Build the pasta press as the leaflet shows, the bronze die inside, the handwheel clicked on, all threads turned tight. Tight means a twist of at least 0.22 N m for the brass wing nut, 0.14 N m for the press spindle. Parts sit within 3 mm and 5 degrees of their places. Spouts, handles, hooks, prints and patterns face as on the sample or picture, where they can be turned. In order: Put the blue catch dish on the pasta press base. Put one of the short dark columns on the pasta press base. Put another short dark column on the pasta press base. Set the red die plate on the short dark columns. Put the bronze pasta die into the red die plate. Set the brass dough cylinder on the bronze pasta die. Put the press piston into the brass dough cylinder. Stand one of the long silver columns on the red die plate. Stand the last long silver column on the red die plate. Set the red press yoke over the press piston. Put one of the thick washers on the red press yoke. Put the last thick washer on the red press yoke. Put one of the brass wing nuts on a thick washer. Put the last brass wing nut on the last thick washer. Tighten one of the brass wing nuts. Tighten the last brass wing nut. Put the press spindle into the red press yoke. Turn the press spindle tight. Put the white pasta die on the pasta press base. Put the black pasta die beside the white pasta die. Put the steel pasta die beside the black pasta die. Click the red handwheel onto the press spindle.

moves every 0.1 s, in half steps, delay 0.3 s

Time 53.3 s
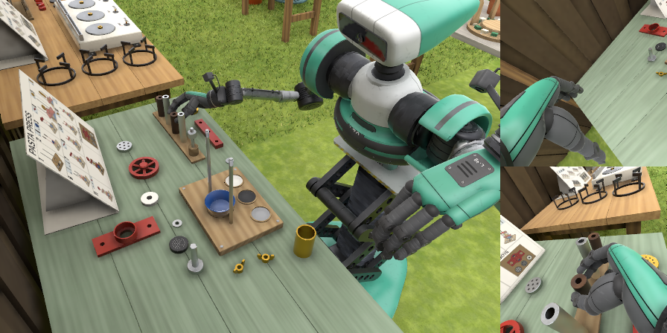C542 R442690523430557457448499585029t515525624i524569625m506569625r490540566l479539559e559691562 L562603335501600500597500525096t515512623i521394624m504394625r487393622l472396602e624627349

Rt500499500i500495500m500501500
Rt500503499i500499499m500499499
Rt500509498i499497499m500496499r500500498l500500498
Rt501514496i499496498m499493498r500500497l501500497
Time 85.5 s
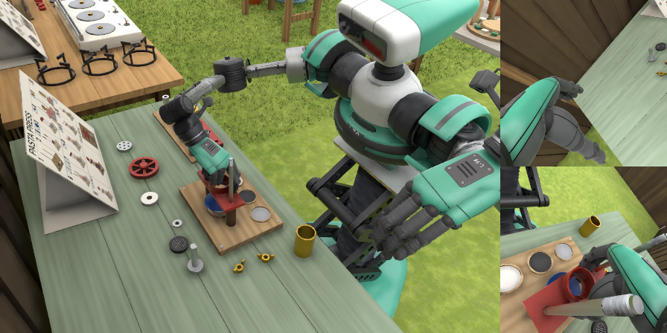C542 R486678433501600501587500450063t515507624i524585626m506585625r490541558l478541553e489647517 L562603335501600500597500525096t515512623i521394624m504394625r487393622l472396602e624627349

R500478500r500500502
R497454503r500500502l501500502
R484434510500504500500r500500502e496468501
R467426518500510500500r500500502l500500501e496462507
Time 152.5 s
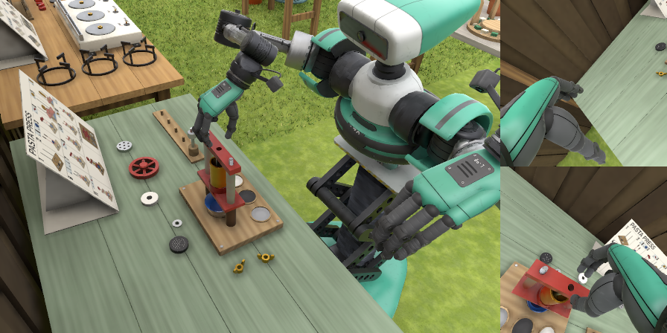C542 R485642433498600501413499451037t515521624i524573625m506572625r490540565l479539560e490616526 L562603335501600500597500525096t515512623i521394624m504394625r487393622l472396602e625626349

Rt500497501i499505501m500496498
Rt500487502i497516502m499484488
Rt500476500i495526500m499472468
Rt500472498i494526497m500477459
Rt500479497i494517496m501488464
hold
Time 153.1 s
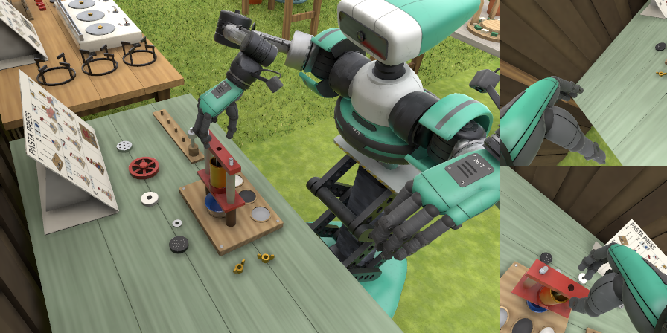C542 R485642433498600501413499451044t515513626i522583627m506561617r490540566l479539560e490616526 L562603335501600500597500525096t515512623i521394624m504394625r487393622l472396602e625626349

hold
Rm500500498
hold
hold
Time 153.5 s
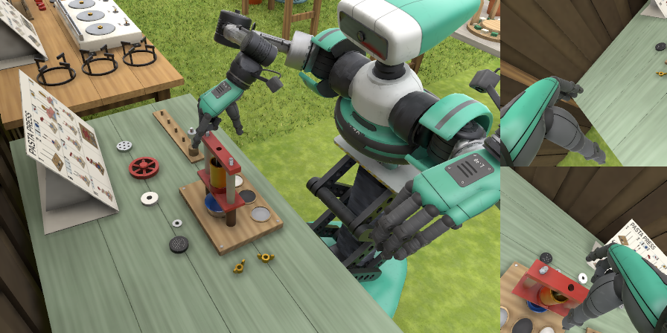C542 R485642433498600501413499451071t515488623i515605624m506543576r490540566l479539560e490616526 L562603335501600500597500525096t515512623i521394624m504394625r487393622l472396602e625626349

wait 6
R477492508500490500500
R450486518500478500500t501502501i500491502
R426488536499468499500t501508501i500485502
R416496552499464499500t500511501i500483496
R410508563500460500500t500514501i500487492
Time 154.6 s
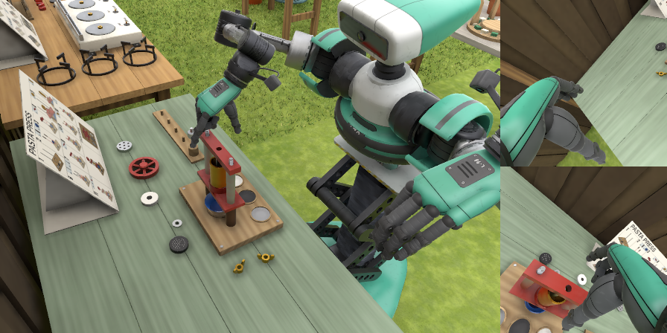C542 R483641434498600501415499447071t515488623i515605624m506543575r490540566l479539560e491616526 L562603335500600500597500525096t515512623i521394624m504394625r487393622l472396602e625626349

R415516567500458500500i501489484e519528571
R422526569500458500500t500505499i501490487e521528564
R427534572500460500500t500501497i501490491e521528555
R436550572500460500500t500504493i500497497e521528550
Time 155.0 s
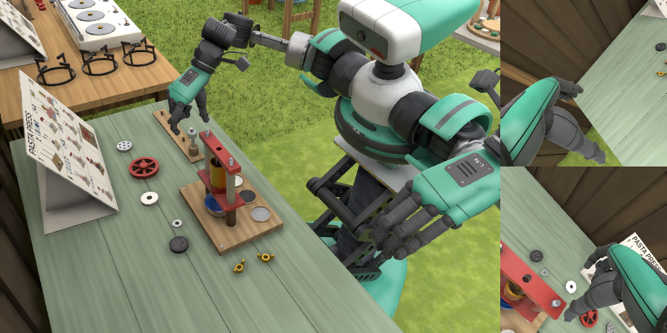C542 R466641444498600501432499427047t515501627i515584619m506543575r490540566l479539560e492622539 L562603335500600500597500525096t515512623i521394624m504394625r487393622l472396602e625626349

R443562567500460500500t500510486i500497499
R457578553500458500500t500511484
R467588535500458500500t501510488
R483596506500458500500t500502499i500498500
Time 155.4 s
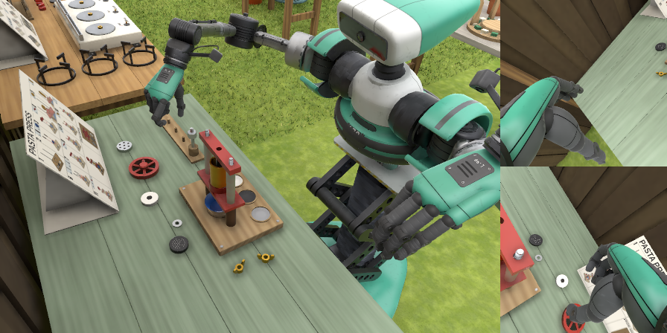C542 R452649458498600500454499411037t516507621i516574608m506543575r490540566l479539560e497627551 L562603335501600500597500525096t515512623i521394624m504394625r487393622l472396602e624626349

R496598476500458500500t500502502i501495499m500500498r500500499l500500499
R509592449500458500500t500504498i500499500m500500499r499500500l501500500
R515582435501460499500i500499499m500500499r500500499l500500499e474524442
R519572422500460500500t501508495i501495498m500500497r500500497l500500498e472522429
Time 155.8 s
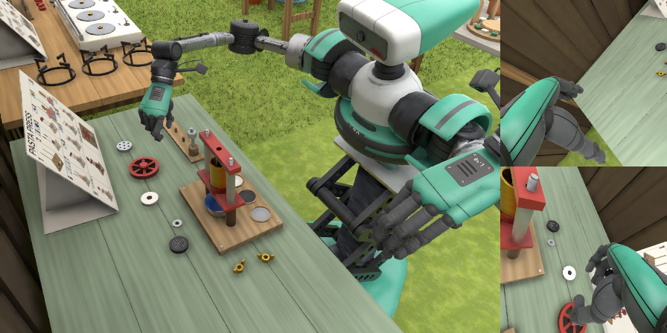C542 R446667463499600499482499402026t516517609i517572607m506543575r490540566l479539560e498633554 L562603335500600500597500525096t515512623i521394624m504394625r487393622l472396602e624627349

R520566418500460500500t501500499i500502500m500500501r500500501l500500501
R522564414500460500500l500500501
R522562414500460500500r500500502
R521558412500460500500
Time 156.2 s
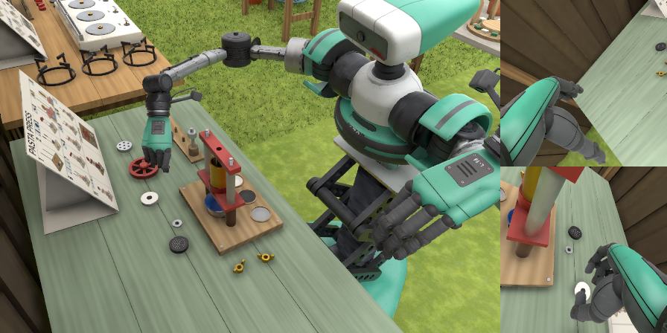C542 R449684450500600500511500401017t516524606i517568606m506543572r490540564l479539558e493639543 L562603335501600500597500525096t515512623i521394624m504394625r487393622l472396602e624626349

R519554414500460500500
R516546428500466500500
R512536446499474501500
R504520470
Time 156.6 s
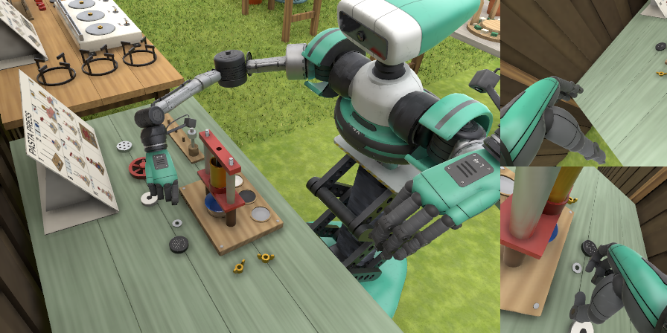C542 R453696432501600500538500407022t517521606i517572607m506543574r490540566l479539560e489645523 L562603335501600500597500525096t515512623i521394624m504394625r487393622l472396602e625626349

hold
R499500501501500501500
hold
R500498500500500500500
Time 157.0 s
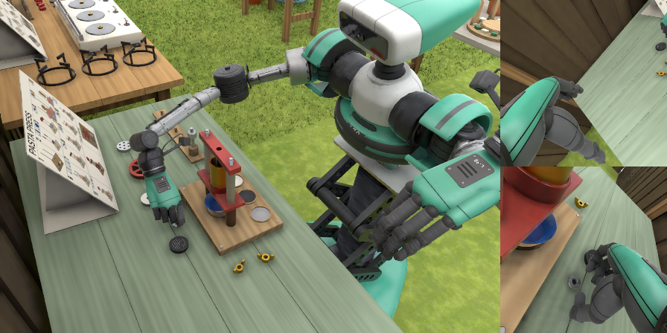C542 R455703422500600500552499414022t517521606i517573607m506543574r490540566l479539560e490649506 L562603335501600500597500525096t515512623i521394624m504394625r487393622l472396602e625626349

R500498500
R503500500500492500500t500502500i500499500
R507506499500478500500t500505499i500496499m500500498r500501498l500500498
R509512494500468500500t500501500i500500501m500501500r500501500l501500500
R510516493500464500500r500500501
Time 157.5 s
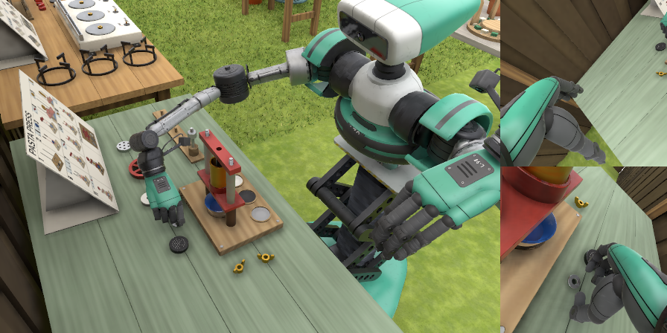C542 R455703423500600500552500415022t517521606i517573607m506543574r490540566l479539560e490649506 L562603335501600500597500525096t515512623i521394624m504394625r487393622l472396602e625626349

R507518496500470500500m500500501l500500501
R504522499
R501524501
R501522501
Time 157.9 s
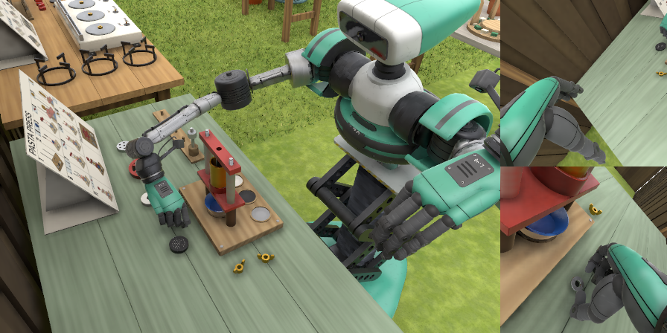C542 R456706422500600500569500428020t517523606i517572608m506544574r490540566l479539559e492649498 L562603335501600500597500525096t515512623i521394624m504394625r487393622l472396602e625626349

R500516500t500505500i500495500
R500510500
R500506500i500495500
R499506501i500495500
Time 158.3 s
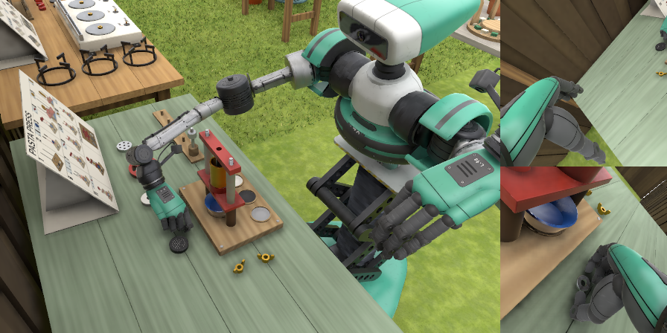C542 R457710422500600500572500430020t517522606i517572608m506544574r490540566l478539560e494650494 L562603335501600500597500525096t515512623i521394624m504394625r487393622l472396602e625626349

hold
Rt500501500i500496500
Rt500498500i500499500
Rt500502499i500497499m500500498r500500498l500500498
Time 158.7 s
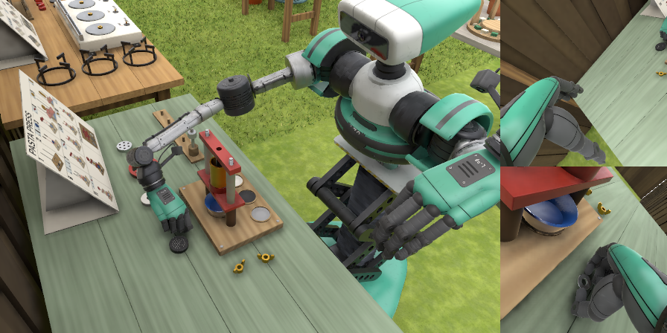C542 R457710421500600500572499430012t517527606i517566607m506543574r490540566l478539560e494651493 L562603335500600500597500525096t515512623i521394624m504394625r487393622l472396602e625626349

Rt501506498i501494498m500500497r500500497l501500497
Rt501508498i501493498m500500497
Rt501508498i501491498m500500497r500500497l501501497
Rm500500497r500500497
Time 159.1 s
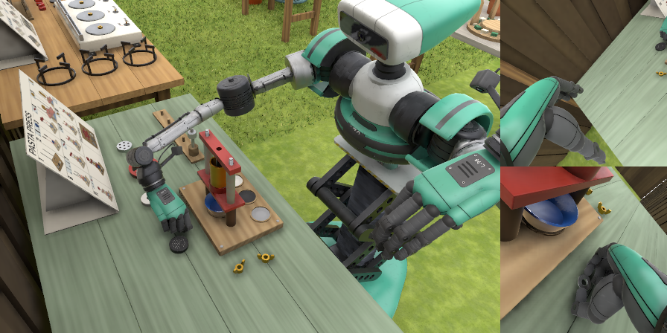C542 R457711421500600500572500430012t517527605i518565606m506543573r490540565l478539559e494651493 L562603335501600500597500525096t515512623i521394624m504394625r487393622l472396602e625626349

Rt501508497i502491497m500500497l500500498
Rm500500497r500500497l500500498
hold
R500502503m500500497r500500497l500501498
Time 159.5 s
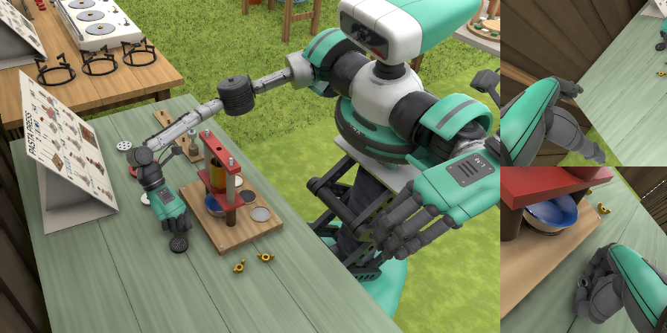C542 R457710421500600500572500430011t517528606i518565607m506543569r490540562l479540555e494651493 L562603335500600500597500525096t515512623i521394624m504394625r487393622l472396602e625626349

R500482503e491486511
R500456503m500500497r500501498l500501498
R500422500500500500500
R503400500501500499500
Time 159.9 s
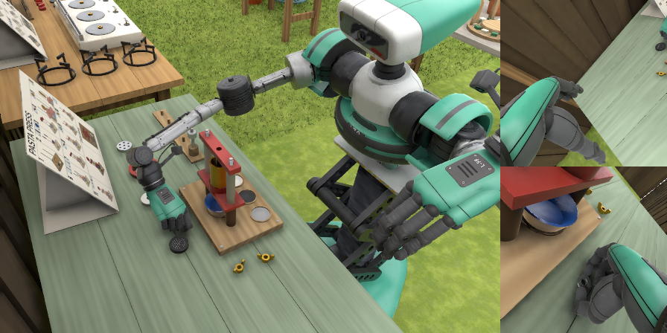C542 R457710421500600500572500430011t517528606i518565607m506544566r491540559l479540553e494651493 L562603335501600500597500525096t515512623i521394624m504394625r487393622l472396602e625626349

R506388500i501491496m500501499r499501499l500501499
R508386500503500497500
R514386500503500497500e493446504
R520386497504500499500r500502499
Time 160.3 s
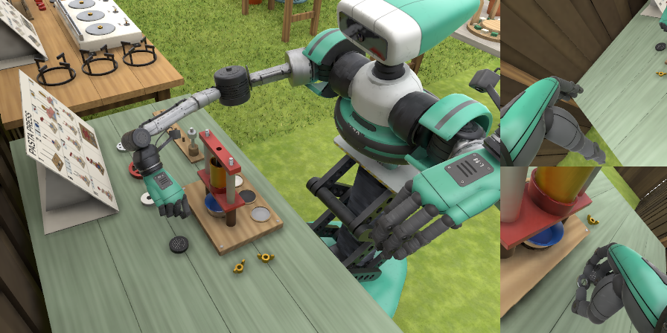C542 R457694422500600500572500430010t517528607i518565608m506544564r491541557l479541551e491645497 L562603335501600500597500525096t515512623i521394624m504394625r487393622l472396602e624626349

R530388499504500499500
R538390499503500497500
R550396499503500497500
R561402496
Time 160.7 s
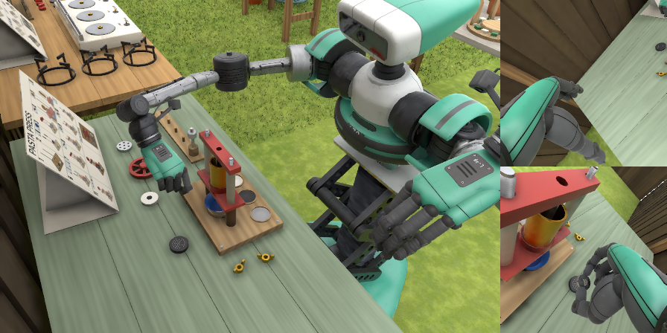C542 R460671421501600503572501430011t517528607i518565608m506544563r490542556l478542551e490634498 L562603335501600500597500525096t515512623i521394624m504394625r487393622l472396602e624626349

R574412495e498464521
R582422495
R592444497
R596468495
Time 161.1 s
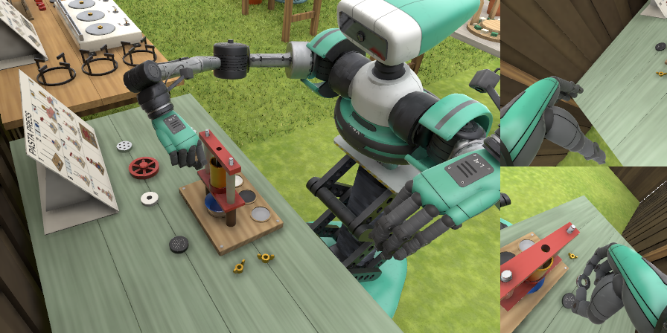C542 R471651421502600504572501430011t517528607i518565608m506544563r490543556l478542551e490627500 L562603335501600500597500525096t515512623i521394624m504394625r487393622l472396602e624626349

R578500496
R548524498
R521524499
R506512500
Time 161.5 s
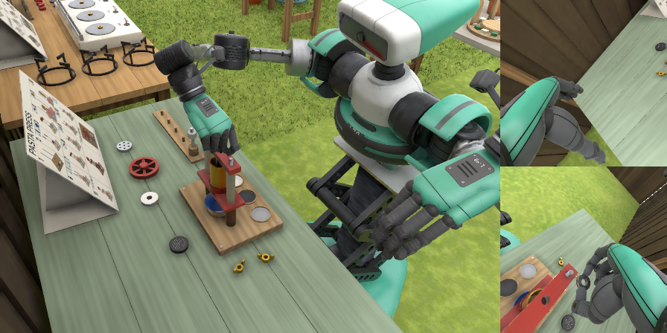C542 R489641420502600504572501431011t517528607i518565608m506544563r490543556l478542551e489623505 L562603335501600500597500525096t515512623i521394624m504394625r487393622l472396602e624627349

hold
hold
hold
R501504501496500504500
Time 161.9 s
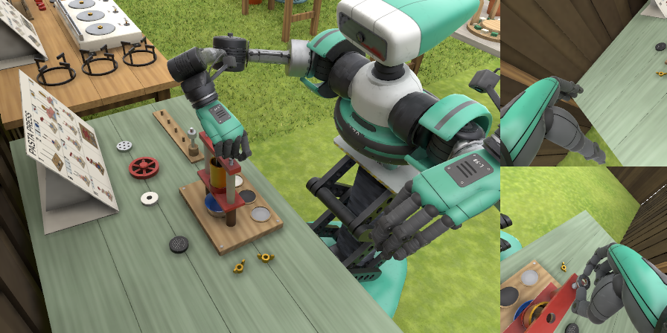C542 R493645419503600504572501430011t517528607i518565608m506544563r490543556l478542551e489625507 L562603335501600500597500525096t515512623i521394624m504394625r487393622l472396602e624627349

R501508501493500507500
R501510501491500506500
R500510500
R500510500500500500500e500498506
R500508500
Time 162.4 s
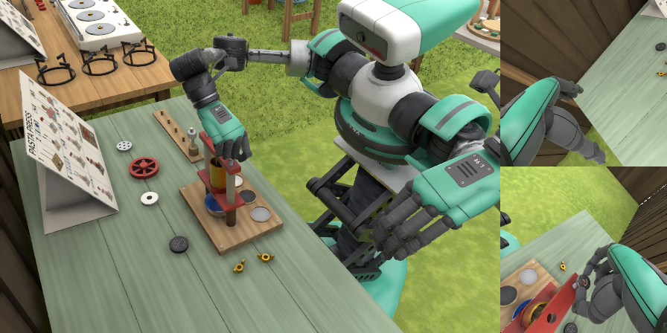C542 R493646419500600502572501430011t517528607i518565608m506544563r490543556l478542551e488626509 L562603335501600500597500525096t515512623i521394624m504394625r487393622l472396602e624627349

R500508500
R501508501
hold
R500500500
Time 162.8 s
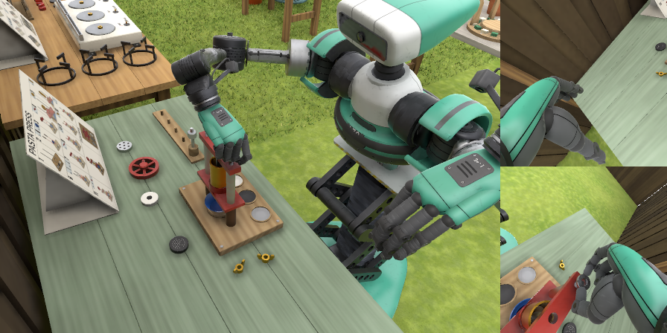C542 R493647419499600500572501430011t517528607i518565608m506544563r490543556l478542551e488626510 L562603335501600500597500525096t515512623i521394624m504394625r487393622l472396602e624627349

R500500500
hold
hold
R500506500
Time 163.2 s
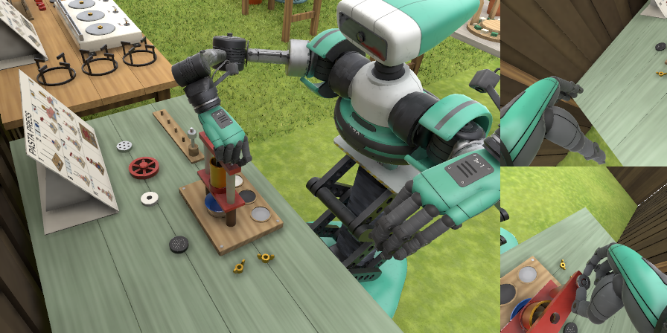C542 R493649419499600500572501430011t517528607i518565608m506544563r490543556l478542551e488627511 L562603335501600500597500525096t515512623i521394624m504394625r487393622l472396602e624627349

R500512500499500501500
R500516500
R500514503t501506497i501493497
R501508501499502499500t500502499i500498499
R500502500500504500500t500499500i500501500
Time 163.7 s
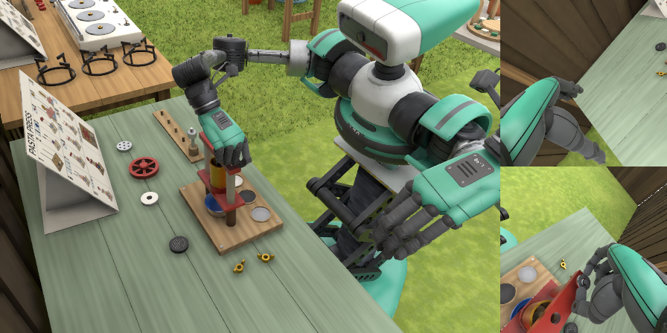C542 R493650419499600500572501430011t517528607i518565608m506544563r490543556l478542551e488628511 L562603335501600500597500525096t515512623i521394624m504394625r487393622l472396602e624627349

R500502500500504500500t500498500
Rt500497500i500502500
Rt500497500i500503500
Rt499495501i499506501m500500502r500499501l500499501
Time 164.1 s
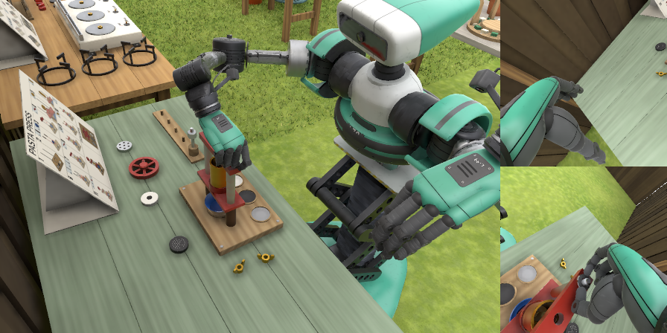C542 R493652419499600500571500429011t518528606i518565607m506544563r490543556l478542551e488629512 L562603335501600500597500525096t515512623i521394624m504394625r487393622l472396602e624627349

Rt499495500i499506501m500499506r500499502
Rt499496500i498506501m500498507r500498506l501498505
Rm500499507r500499504l500499504
R500490500t500501500i499504501m500500505r500499507l501499506
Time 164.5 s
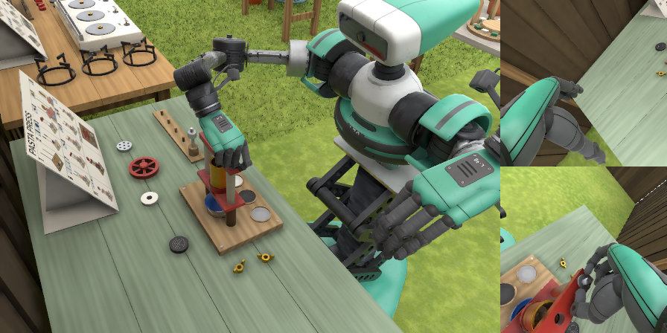C542 R493652419499600499570500429016t517525606i518567607m506544563r490543556l478542551e488629512 L562603335501600500597500525096t515512623i521394624m504394625r487393622l472396602e624627349

R500468500i499503501m500501504r500499505
R501442501t500499500i499502500l501499503
R501420507t500499500i500499500
R500418528r500500501l500500501e506460511
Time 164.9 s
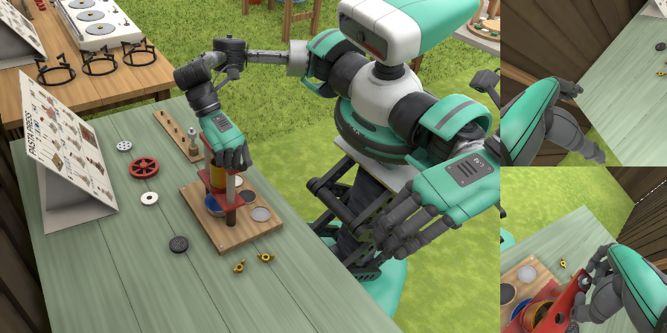C542 R493652420499600500570500429021t517521606i517572608m506543572r490541562l478540556e488629512 L562603335501600500597500525096t515512623i521394624m504394625r487393622l472396602e624627349

R497430562l500500501
R494458593
R492490609
R492520609
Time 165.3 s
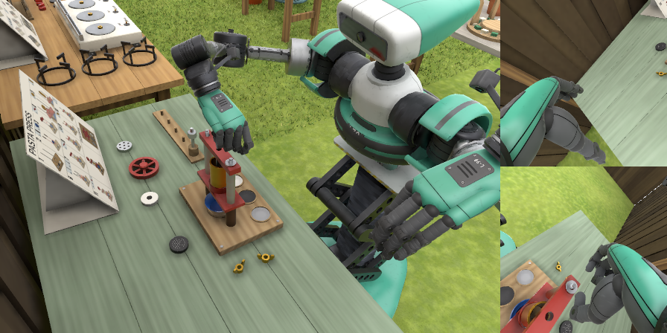C542 R493638421499600499570500429022t517521606i516573608m506544574r490540566l479539559e489623511 L562603335501600500597500525096t515512623i521394624m504394625r487393622l472396602e624626349

R492542603
R495560595e522530602
R496572588
R496580582
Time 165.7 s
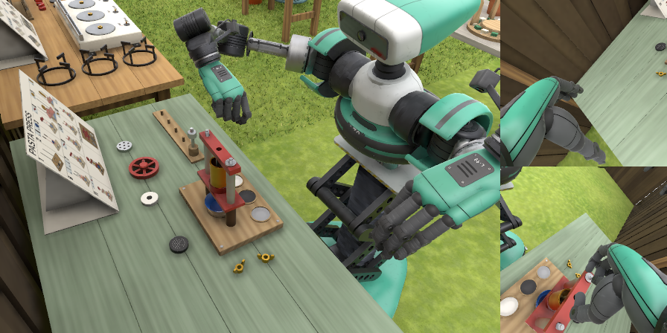C542 R492634441499600499570500429022t517521606i516573608m506544574r490540566l479539560e489624528 L562603335501600500597500525096t515512623i521394624m504394625r487393622l472396602e625626349

R495586575
R494590568501498499500
R497594562
R498596558
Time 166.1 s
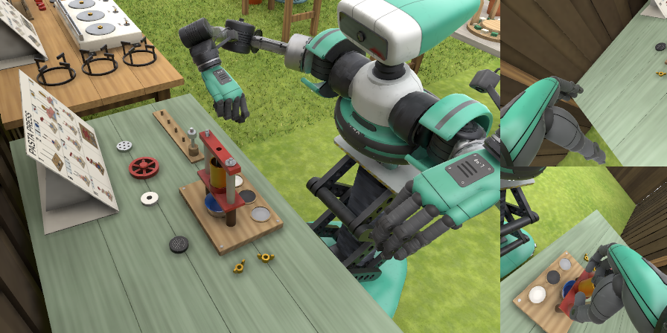C542 R491648459499600499570500429022t517521606i516573608m506544574r490540566l479539560e495630548 L562603335500600500597500525096t515512623i521394624m504394625r487393622l472396602e624626349

R498598555
R495600552500498500500
R497600551
R498600547501498499500
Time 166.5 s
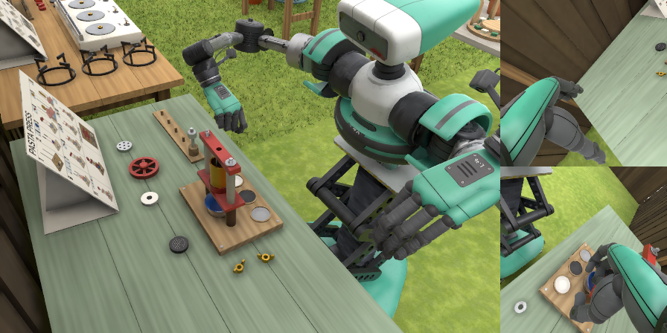C542 R490667472499600500571500429022t517521606i516573608m506544574r490540566l479539560e503635561 L562603335501600500597500525096t515512623i521394624m504394625r487393622l472396602e624626349

R497600542
R497590534
R498572524
R500546514
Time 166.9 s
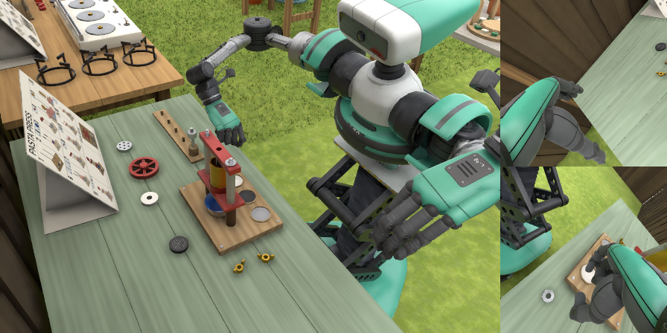C542 R490687483500600500572500430022t517521606i516573608m506544574r490540566l479539560e510637569 L562603335501600500597500525096t515512623i521394624m504394625r487393622l472396602e624626349

R500522506
hold
R500498500
hold
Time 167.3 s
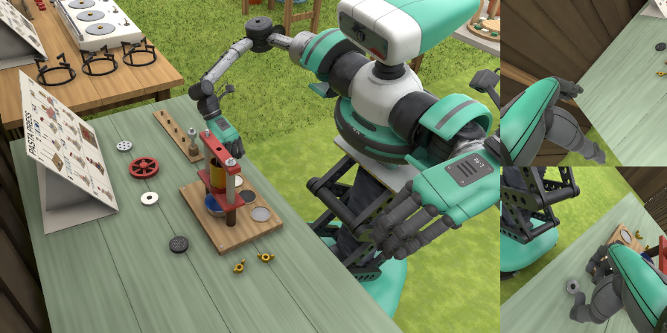C542 R490702488500600500572500430022t517521606i516573608m506544574r490540566l479539560e512638571 L562603335501600500597500525096t515512623i521394624m504394625r487393622l472396602e624626349

R500500500i500499500
R501514499t500501500
R503530500
R503532500500498500500
R500526500
